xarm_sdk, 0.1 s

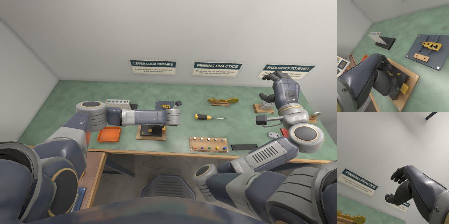R 479 -359 354, 77 -4 -64, 64 -3 77, 50, tips 15 14 124, 21 79 126, 4 79 125, -12 80 122, -28 82 109. L 440 90 56, 0 0 -100, -50 -87 0, 19, tips 17 -23 106, 17 -71 108, 6 -43 74, -10 -40 66, -22 -40 59. Base. Head 3 58. Camera 103 3 739, 53 3 -85, 5 -100 0
right.set_servo_cartesian([479.1, -358.8, 353.8, 130.0, 0.1, 86.9])
right.set_gripper_position(445)
right.move_thumb(14.5, 14.2, 124.5)
right.move_index(21.0, 79.3, 125.7)
right.move_middle(4.1, 79.5, 125.2)
right.move_ring(-12.4, 80.1, 121.7)
right.move_little(-27.5, 81.8, 109.4)
left.set_servo_cartesian([440.3, 89.7, 56.0, 179.8, -0.1, -29.9])
left.set_gripper_position(166)
left.move_thumb(16.6, -23.3, 106.4)
left.move_index(16.7, -70.7, 107.9)
left.move_middle(6.0, -43.3, 74.2)
left.move_ring(-9.7, -39.9, 65.7)
left.move_little(-21.5, -39.5, 59.2)
base.move(0.0, 0.0, 0.0)
head.move(3.1, 58.0)

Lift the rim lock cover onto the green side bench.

right.set_servo_cartesian([479.0, -358.4, 354.3, 129.9, 0.1, 86.9])
right.move_thumb(14.6, 13.8, 124.5)
right.move_index(21.0, 79.5, 125.7)
right.move_middle(4.0, 79.0, 125.4)
right.move_ring(-12.4, 79.9, 121.7)
right.move_little(-27.4, 82.2, 108.7)
left.set_servo_cartesian([431.2, 98.0, 57.9, 180.1, -0.4, -45.8])
left.set_gripper_position(168)
left.move_thumb(16.8, -22.5, 107.1)
left.move_index(16.6, -70.7, 107.9)
left.move_middle(6.3, -43.2, 74.3)
left.move_ring(-9.7, -39.8, 65.7)
left.move_little(-21.3, -39.5, 59.0)
